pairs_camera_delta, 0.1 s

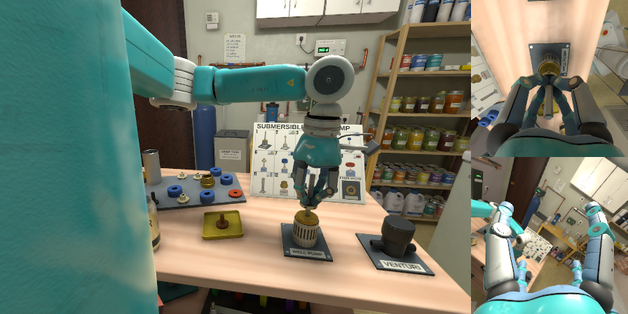R 245 -295 -31, -21 -25 94, 95 18 26, 126, tips 0 -73 123, 72 0 123, 0 72 123, -72 0 123. L 147 78 389, -1 94 34, 57 29 -77, 10, tips 0 11 123, 12 0 123, 0 -12 123, -12 0 123. Base. Head 60 19. Camera 309, 0 -95 -33

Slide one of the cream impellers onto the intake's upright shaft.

R: position x=+0 y=+0 z=+0 rotation rx=+0.0 ry=+0.0 rz=+0.0 | L: position x=+0 y=+16 z=+5 rotation rx=+0.0 ry=+0.0 rz=-0.1 grip=-10 thumb thumb_x=+0 thumb_y=-11 thumb_z=-6 index index_x=-16 index_y=+0 index_z=-10 middle middle_x=+0 middle_y=+17 middle_z=-10 ring ring_x=+16 ring_y=+0 ring_z=-9 | base forward=+0 left=+0 turn_left=+0.0
